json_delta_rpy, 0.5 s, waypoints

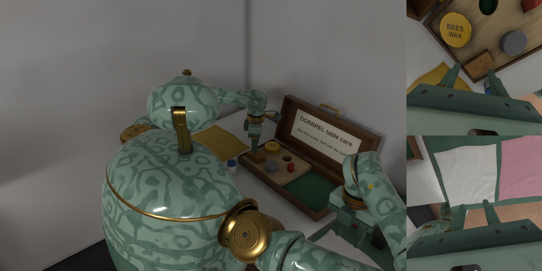R 314 -323 214, 0 0 -100, 0 -100 0, 40. L 561 225 86, 0 1 -100, -79 -61 -1, 63. Base. Camera -289 -575 923, 49 67 -56, 77 -63 -7

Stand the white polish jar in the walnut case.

{"right": {"position": {"x": -0.2, "y": -0.2, "z": 0.2}, "rotation": {"roll": -0.1, "pitch": -0.1, "yaw": 0.0}}, "left": {"position": {"x": -111.2, "y": 22.5, "z": -1.3}, "rotation": {"roll": 0.1, "pitch": 0.7, "yaw": 0.5}, "grip": 0.55}, "base": {"forward": 0.1, "left": 0.0, "turn_left": 0.0}}
